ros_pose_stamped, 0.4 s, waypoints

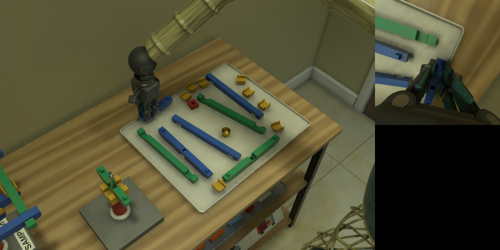R 875 -199 52, 1 0 -100, 91 -42 1, 19. Base. Camera 420 650 1147, 22 -59 -78, -94 -34 0
pose: {position: {x: 0.8751, y: -0.1985, z: 0.0518}, orientation: {x: 0.844, y: 0.537, z: 0.005, w: 0.001}}
gripper: {position: 0.0193}
base: {forward: 0.0000, left: 0.0000, turn_left: 0.000}

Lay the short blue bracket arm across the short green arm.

pose: {position: {x: 0.8598, y: -0.0826, z: 0.1479}, orientation: {x: 0.851, y: 0.525, z: 0.003, w: 0.001}}
gripper: {position: 0.0104}
base: {forward: 0.0001, left: 0.0000, turn_left: 0.000}
